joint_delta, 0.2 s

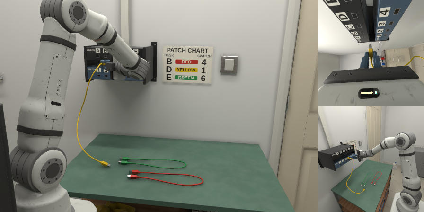R joints 20 12 112 96 81 -34, 600 32 1258, 53 85 0, 0 0 -100, 12. Torso joints 481. Base. Camera -507 -427 1380, 95 18 -25, 19 -98 1

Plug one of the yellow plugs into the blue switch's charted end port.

R473523518523483456488
